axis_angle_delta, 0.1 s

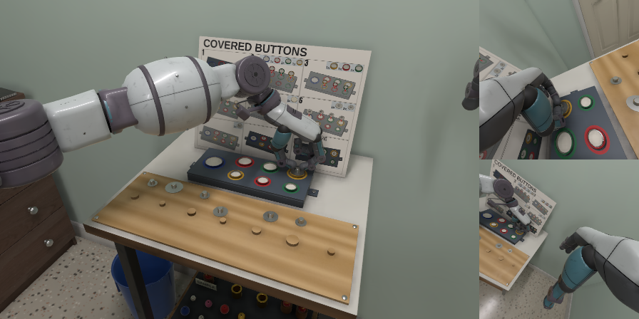R 663 -413 326, 0 0 -100, 100 0 0, 119, tips 21 -14 152, 30 130 154, 6 130 155. L 937 -176 30, 1 -7 -100, -21 98 -7, 0, tips 24 -43 133, 28 -69 136, 9 -56 79. Camera 283 -259 486, 78 28 -55, 33 -94 -1

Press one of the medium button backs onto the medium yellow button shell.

right position: 0.0 0.0 0.0
left position: 0.0 0.0 -0.1; gripper: 0.0; thumb: 0.1 -1.0 -0.5; index: 0.1 1.0 -0.6; middle: 0.0 0.1 0.1
